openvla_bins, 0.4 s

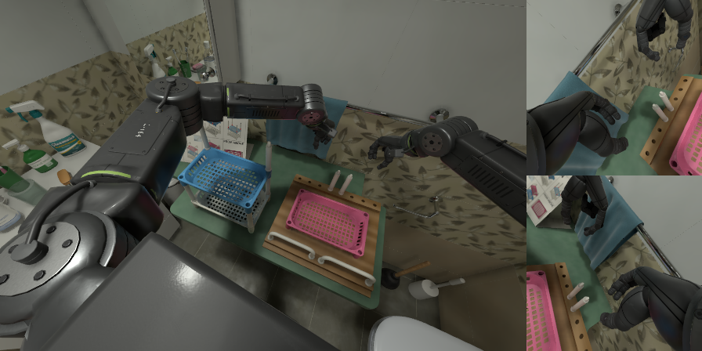R 347 -44 588, -1 62 78, -13 -78 62, 29, tips 12 19 105, 20 60 105, 5 60 106, -8 34 55, -18 33 50. L 188 -105 631, 0 62 78, -73 54 -43, 29, tips 12 -18 104, 20 -60 105, 6 -60 106, -8 -34 55, -18 -33 50. Base. Head 28 52. Camera 707, 0 -62 -79

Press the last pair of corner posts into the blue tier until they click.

171 164 167 129 140 145 93 128 128 128 128 128 128 128 128 128 128 128 128 128 128 128 180 166 165 128 119 118 93 128 128 128 128 128 128 128 128 128 128 128 128 128 128 128 128 128 128 128 128
